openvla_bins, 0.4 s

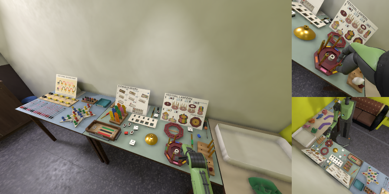R 247 395 650, 0 82 58, 26 -56 79, 14, tips 15 32 124, 24 60 125, 4 62 125, -10 41 58. Base. Camera 1609, 0 -82 -58

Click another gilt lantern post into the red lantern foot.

160 88 107 119 161 155 48 128 128 128 128 127 128 129 127 128 128 128 132 128 128 128
